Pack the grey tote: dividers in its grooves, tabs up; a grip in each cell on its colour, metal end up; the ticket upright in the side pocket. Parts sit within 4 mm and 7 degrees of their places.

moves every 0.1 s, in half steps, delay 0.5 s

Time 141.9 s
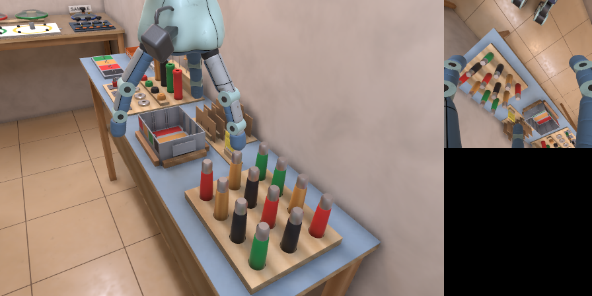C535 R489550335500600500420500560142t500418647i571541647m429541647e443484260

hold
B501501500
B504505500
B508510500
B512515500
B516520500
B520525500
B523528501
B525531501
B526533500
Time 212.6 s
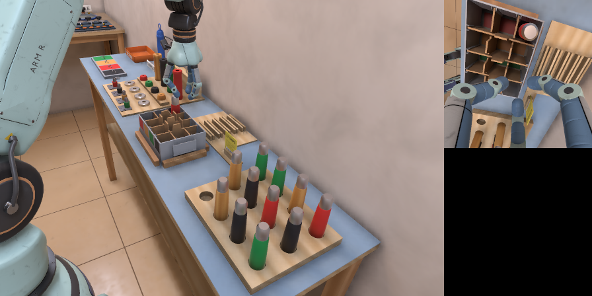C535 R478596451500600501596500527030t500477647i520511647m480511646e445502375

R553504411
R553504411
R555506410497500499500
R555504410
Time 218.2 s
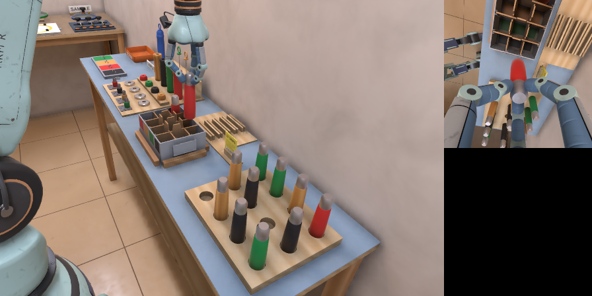C535 R480576433501600499596500527018t500485646i515509646m485509646e440492359

R461520552i476486484
R477516532
R490508514
hold
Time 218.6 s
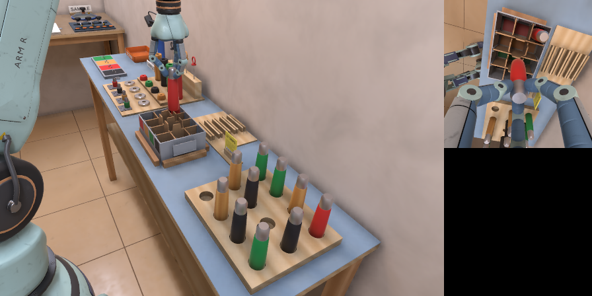C535 R466580451500600499596500527018t500485646i515509646m485509646e439498370

hold
hold
hold
R499524498502500499500
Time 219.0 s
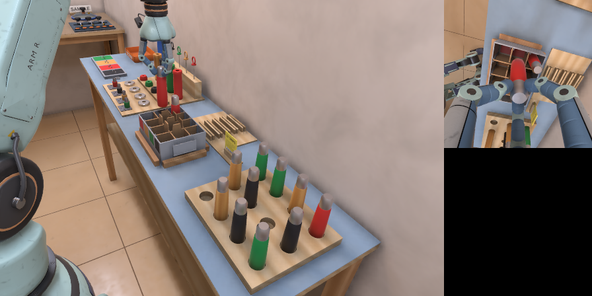C535 R457584463500600499596500527018t500485646i515509646m485509646e438503380

R497552499501500497500
R498574501
R498586501
R500580500
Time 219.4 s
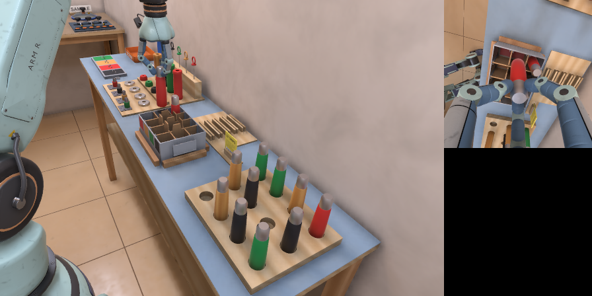C535 R457585463500600500596500527018t500485646i515509646m485509646e438504380

R500562500
R499538498
R500520500t500513494i481489489m518491490
R500508500t500504498i493496497m506497497
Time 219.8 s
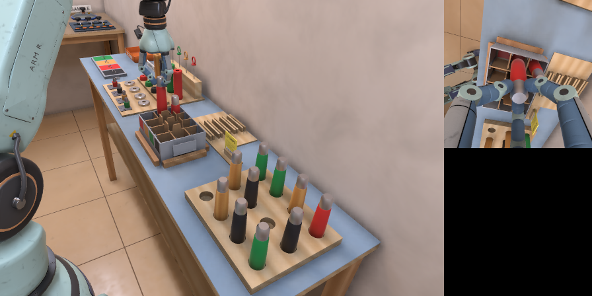C535 R456595463501600500596499527018t500485646i515509646m485509646e438505382

Rt500499500i501500500m499500500
Rt500497500i503502500m497501500
Rt500496500i504502500m497502500
hold
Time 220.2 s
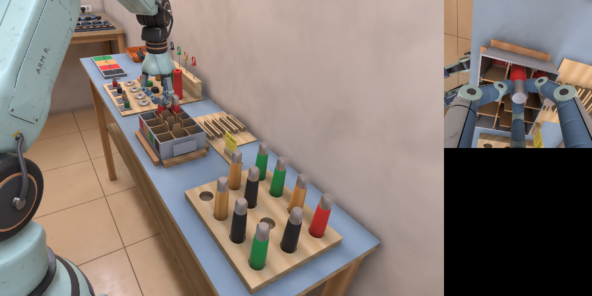C535 R456608463501600500596499527018t500485646i515509646m485509646e439509386

Rt500497500
Rt500498500
Rt500498500
Rm499500500
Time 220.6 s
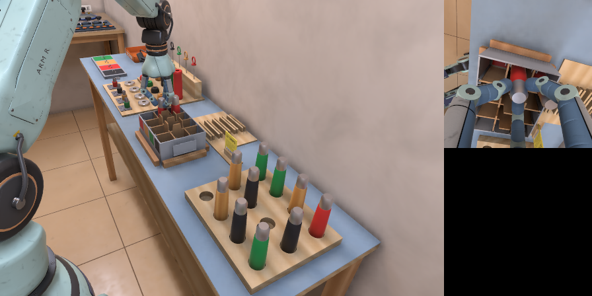C535 R456609463501600501596499527022t500482646i517510647m483510646e439509386

Rt500499500
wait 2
R500482500
R504464494
R523448475
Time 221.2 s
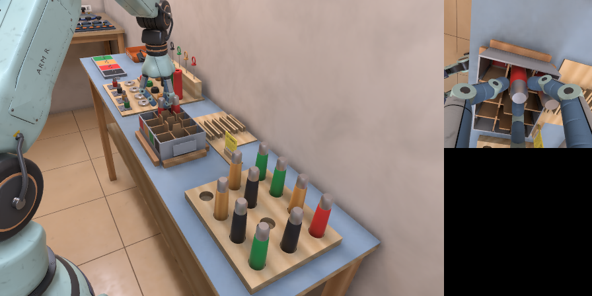C535 R456609463501600500596499527030t500477646i520512647m480511646e439509386

R544444452
R564454435
R573472425
R573488421
R577494417
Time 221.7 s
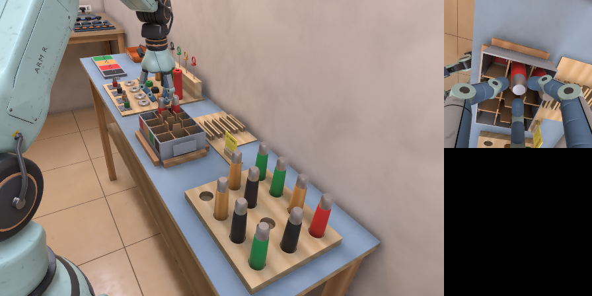C535 R457604462501600501596499527030t500477646i520512647m480511646e439507384

R577498419
R577502419
R573504421
R575504420
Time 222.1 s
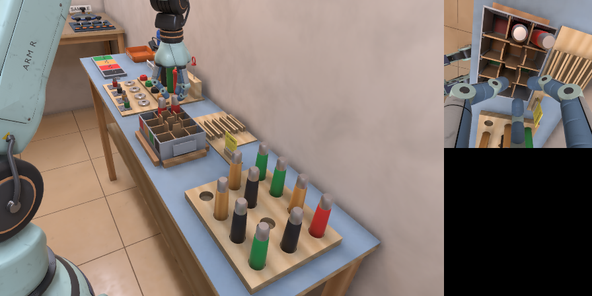C535 R471596448501600501596499527030t500477646i520512647m480511646e441500374

R575504420
R577504419498500501500
R577502419
R576504422
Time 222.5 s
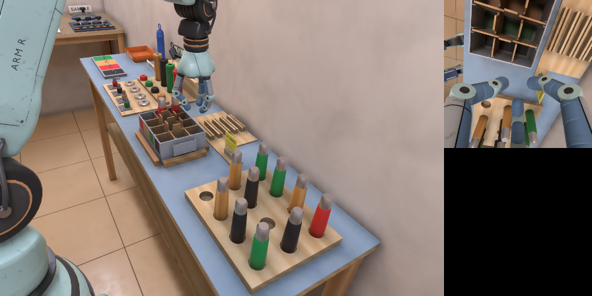C535 R488596431501600501596499527030t500477646i520512647m480511646e445496364

R577504419
R575504420
R573504421
R575504420
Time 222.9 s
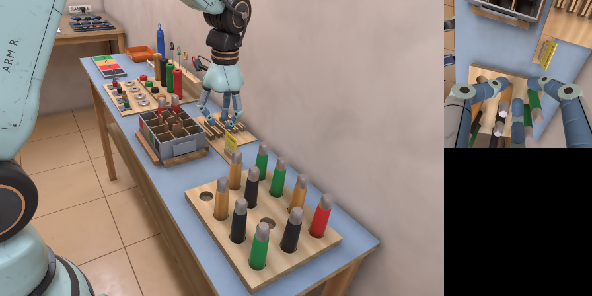C535 R505597413500600501596500527030t500477646i520512647m480511646e448495359

R577504419
R577504419
R573504421
R575506418
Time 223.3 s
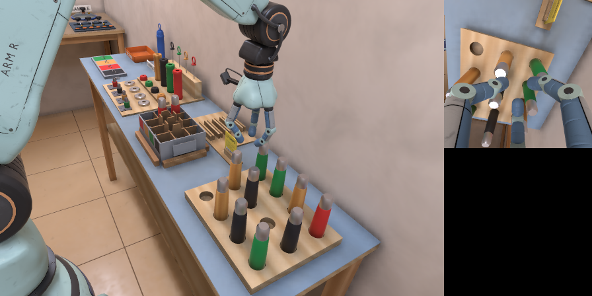C535 R522598396500600501596500527030t500477646i520512647m480511646e454496355

R574506422
R570508428
R551510446
R531512468
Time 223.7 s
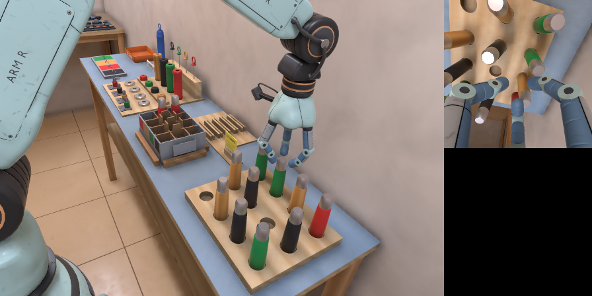C535 R539598379500600500596500527030t500477646i520512647m480511646e462499352

R514508485
hold
hold
hold
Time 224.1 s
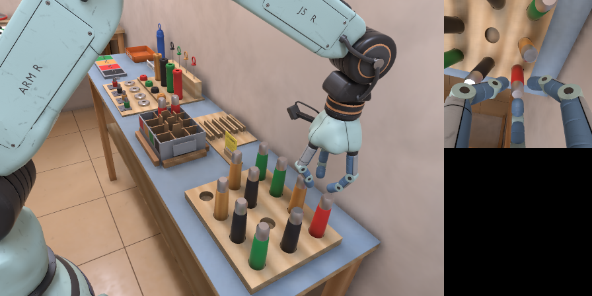C535 R554600363500600500596500527030t500477646i520512647m480511646e473504347

R501520502
R501538502t500504500i496497500m504498500
R500538500
R500526500t500504500i496497500m504498500
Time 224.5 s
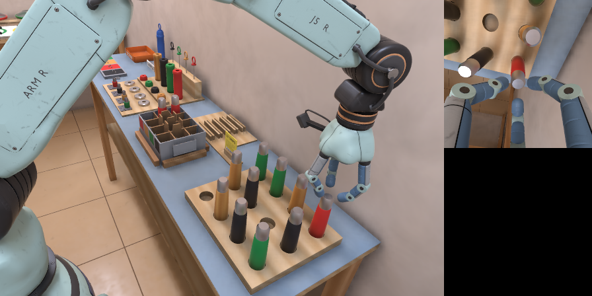C535 R557601360500600500596500527030t500477646i520512647m480511646e476506346

R498514501t500504500i495498500m504498500
Rt500499500i499500500m502499500
Rt500506497i491495495m509495495
Rt500513493i483490489m518490489
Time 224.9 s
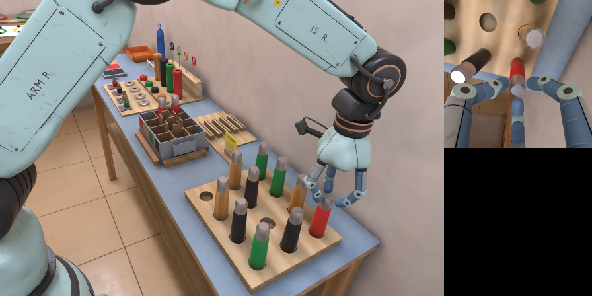C535 R557606360500600500596500527026t500479646i518510647m481511647e478507347

Rt500519490i476486484m524487484
Rt500518491i477487485m523488486
R500496500m522488486
R500482500
R500462500
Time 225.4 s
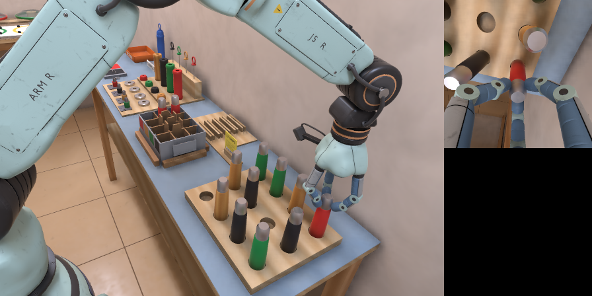C535 R557609360500600500596500527021t500481646i516509647m484509647e479508347

R496432501
R492408507
R485396516
R475400524
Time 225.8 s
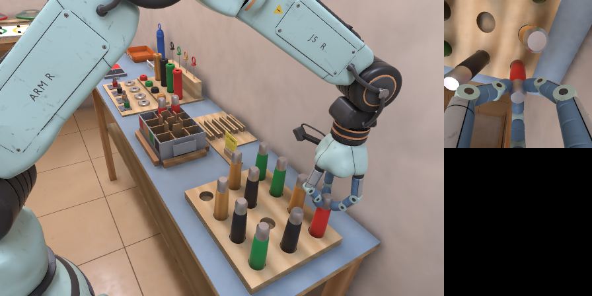C535 R557609360500600500596500527018t500483645i515508646m485508645e479508347

R458408538
R446422551
R433442562
R426462567
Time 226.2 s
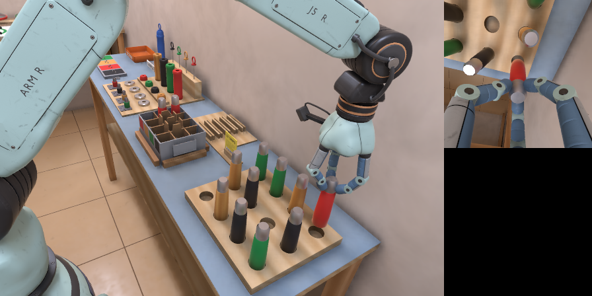C535 R556595361501600500596499527018t500483645i515508646m485508645e474504346

R423480570
R418492574
R418502574
R420508573
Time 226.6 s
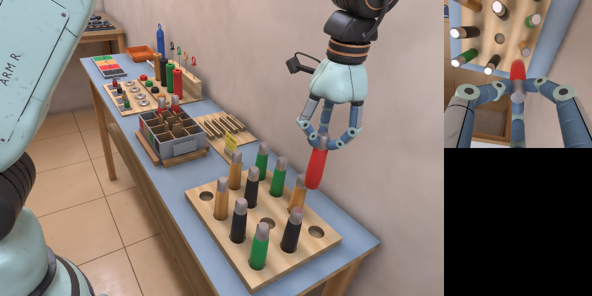C535 R547576368501600500596499527018t500483645i515508646m485508645e463498347

R421510575501500502500
R421508575
R420508573
R420508573
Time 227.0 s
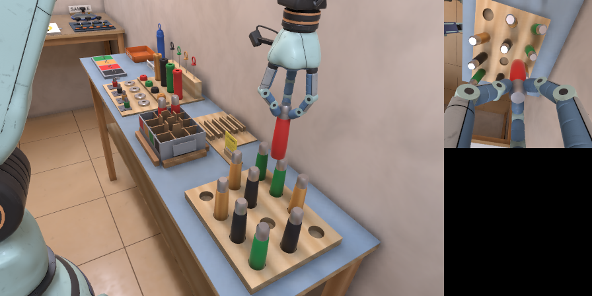C535 R530570383501600500596499527018t500483645i515508646m485508645e451492348

R418510574
R419510576
R418508574
R418508574
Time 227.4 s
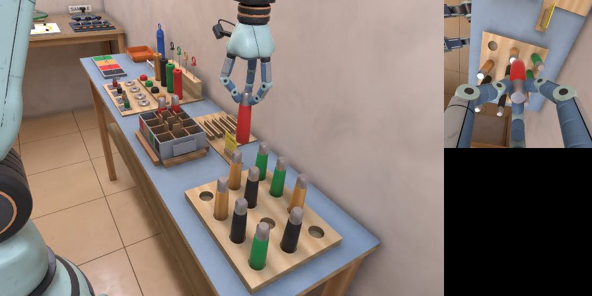C535 R513572399501600499596499527018t500483645i515508646m485508645e443490349

R421510575
R421510575
R419508576
R420510573
